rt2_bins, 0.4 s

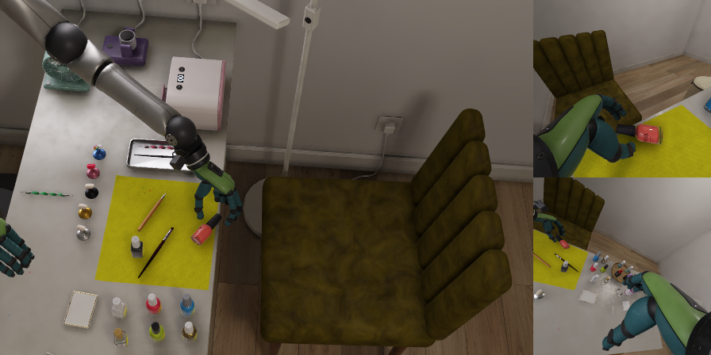R 580 -167 305, 0 0 -100, 98 22 0, 96, tips 15 -12 123, 21 106 124, 4 106 125, -13 107 122, -28 104 102. L 768 236 28, 23 -48 -85, -90 -44 0, 52, tips 15 -14 124, 23 -80 125, 6 -81 125, -10 -40 66, -22 -39 60. Camera 1240 -372 1509, -25 45 -86, 81 58 6

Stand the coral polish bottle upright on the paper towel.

0 128 128 128 128 128 128 0 128 128 128 128 128 128 128 128 128 128 128 128 128 128 128 124 126 122 128 128 128 144 128 123 128 128 131 128 128 132 128 128 128 128 128 128 128
